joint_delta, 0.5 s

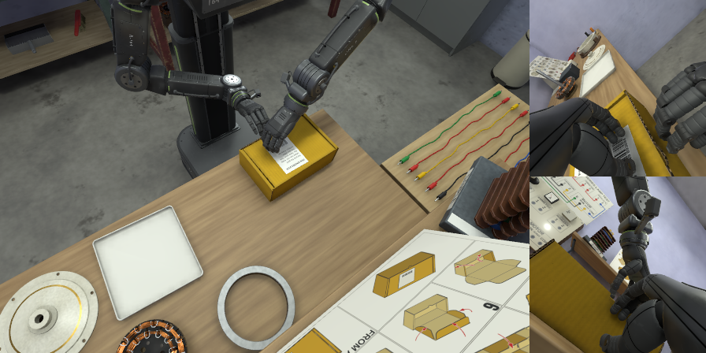R joints -10 22 -56 106 82 65 -77, 388 -64 47, 86 -7 -50, 50 -4 87, 26, tips 13 20 104, 17 59 106, 3 59 105, -10 59 102, -23 61 92. L joints 94 13 -123 96 86 -21 1, 450 -81 87, 5 0 -100, -12 99 0, 28, tips 11 -19 105, 18 -60 105, 3 -60 105, -10 -60 102, -23 -62 92. Torso joints 753. Base. Camera 812 -419 778, -36 32 -88, 57 82 6

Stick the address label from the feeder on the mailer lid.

R470518493545489511482541t500476500i500523499m500523500r500521500l500521497 L562573514591530471488541t502523499i500478499m500479500r500479501l500480497 B500500500
